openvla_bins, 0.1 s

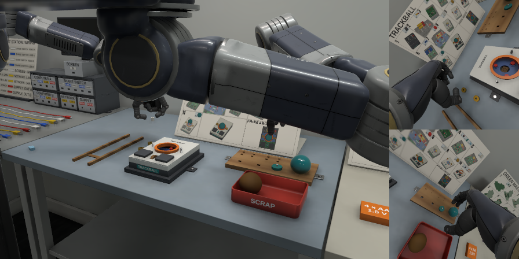R 193 -12 758, 0 95 32, 47 -28 84, 63, tips 15 8 124, 24 85 125, 7 86 126, -10 40 66, -21 40 59. L -137 -32 994, 0 95 32, -87 16 -47, 16, tips 17 -25 107, 17 -69 108, 6 -43 74, -10 -40 66, -21 -39 60. Base. Camera 382, 0 -95 -32

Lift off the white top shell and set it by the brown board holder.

128 128 128 128 128 128 167 128 128 128 128 128 128 128 128 128 128 128 128 128 128 128 131 129 120 127 141 132 41 128 128 128 128 128 128 128 128 128 128 128 128 128 128 128 128 128 128
